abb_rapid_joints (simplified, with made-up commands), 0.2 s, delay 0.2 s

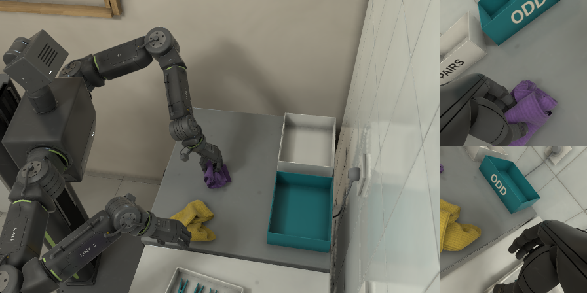R joints 98 92 -89 133 75 -66 36, 419 -322 132, 0 0 -100, 99 15 0, 44, tips 12 11 104, 18 67 105, 3 68 106, -10 68 102, -23 70 92. L joints 109 14 -118 102 75 -63 96, 501 -16 43, -18 -3 -98, -98 -3 18, 11, tips 14 -29 104, 18 -53 105, 3 -52 105, -10 -49 102, -23 -49 92. Torso joints 659. Base. Camera 617 -899 1160, -5 66 -75, 100 1 -6
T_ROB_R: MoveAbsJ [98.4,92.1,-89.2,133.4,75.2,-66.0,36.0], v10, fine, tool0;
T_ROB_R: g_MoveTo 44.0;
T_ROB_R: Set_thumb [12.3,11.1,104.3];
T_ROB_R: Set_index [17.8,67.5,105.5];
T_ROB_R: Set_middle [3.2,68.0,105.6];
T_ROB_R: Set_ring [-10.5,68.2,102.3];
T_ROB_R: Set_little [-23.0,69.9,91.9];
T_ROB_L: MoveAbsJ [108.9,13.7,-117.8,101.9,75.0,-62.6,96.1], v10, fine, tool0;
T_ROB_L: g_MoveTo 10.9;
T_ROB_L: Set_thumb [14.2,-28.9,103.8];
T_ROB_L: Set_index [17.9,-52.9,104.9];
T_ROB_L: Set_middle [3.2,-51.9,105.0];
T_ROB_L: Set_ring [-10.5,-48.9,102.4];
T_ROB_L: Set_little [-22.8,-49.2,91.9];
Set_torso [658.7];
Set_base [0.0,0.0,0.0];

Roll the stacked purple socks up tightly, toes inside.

T_ROB_R: MoveAbsJ [98.5,92.1,-89.1,133.4,75.3,-66.1,36.0], v10, fine, tool0;
T_ROB_R: g_MoveTo 44.2;
T_ROB_R: Set_thumb [12.5,11.3,104.3];
T_ROB_R: Set_index [17.8,67.0,105.5];
T_ROB_R: Set_middle [3.3,68.1,105.6];
T_ROB_R: Set_ring [-10.4,68.4,102.3];
T_ROB_R: Set_little [-22.8,69.7,91.8];
T_ROB_L: MoveAbsJ [102.6,12.3,-111.4,81.1,100.1,-69.2,69.8], v500, fine, tool0;
T_ROB_L: g_MoveTo 0.1;
T_ROB_L: Set_thumb [14.2,-41.8,99.9];
T_ROB_L: Set_index [17.4,-45.0,102.9];
T_ROB_L: Set_middle [3.3,-48.3,104.0];
T_ROB_L: Set_ring [-10.5,-47.0,102.4];
T_ROB_L: Set_little [-22.7,-48.6,91.9];
Set_base [-0.1,0.2,0.0];
